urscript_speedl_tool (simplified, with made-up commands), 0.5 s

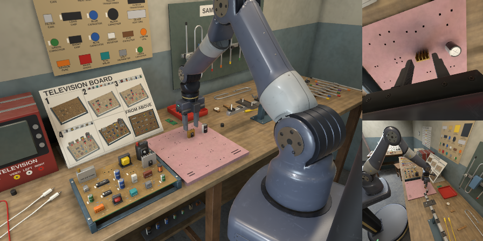R 20 509 908, 0 100 0, 82 1 57, 42. Base. Camera 564, -2 47 88, 100 4 0

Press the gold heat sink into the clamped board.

speedl(in_tool([-0.001, -0.002, 0.006, 0.00, 0.00, 0.00]), a=5)
rq_move(158)
set_base([0.000, 0.000, 0.000])
